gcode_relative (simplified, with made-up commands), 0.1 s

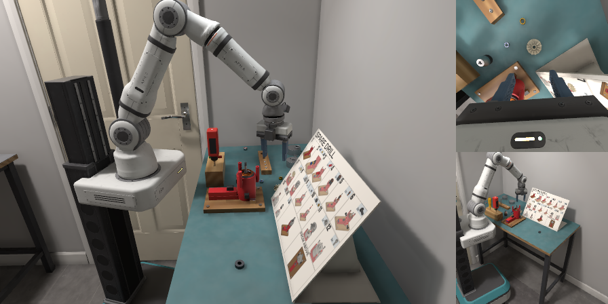R 553 107 160, 2 9 -100, 97 -26 -1, 63. Camera 667 -790 564, -28 88 -39, 96 28 -5

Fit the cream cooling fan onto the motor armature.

G91 G1 X5.2 Y9.9 Z-22.0 A-1.4 B0.4 C-2.3 S62.9
